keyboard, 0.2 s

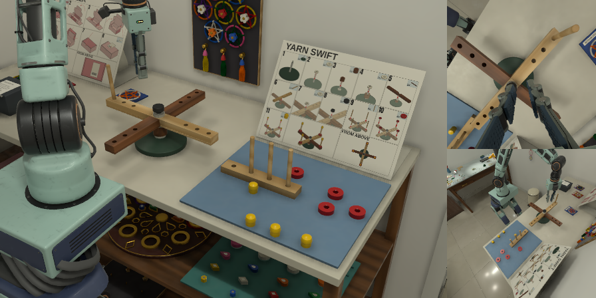R -231 599 1364, 1 100 1, -35 -1 94, 24. Base. Camera 1610, 0 54 84, 100 0 0

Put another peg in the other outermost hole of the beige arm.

> d40 f6 s28
